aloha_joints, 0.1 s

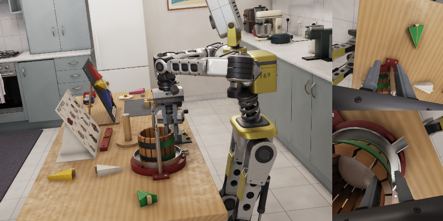R joints 89 0 -106 93 -91 75 24, 350 75 130, 0 -1 -100, -94 34 0, 27. L joints 134 69 -126 117 -74 89 133, 369 310 292, 0 0 -100, 100 0 0, 27. Torso joints 471. Base. Camera 468 1764 776, -6 -95 -29, -99 8 -8
[2.335, 1.200, -2.194, 2.044, -1.297, 1.551, 2.327, 0.25, 1.560, -0.006, -1.843, 1.623, -1.597, 1.306, 0.414, 0.24, 0.471, 0.000, 0.000, 0.000]

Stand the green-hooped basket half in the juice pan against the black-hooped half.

[2.336, 1.201, -2.194, 2.044, -1.297, 1.551, 2.327, 0.25, 1.560, -0.009, -1.843, 1.622, -1.597, 1.306, 0.407, 0.00, 0.471, 0.000, 0.000, 0.000]
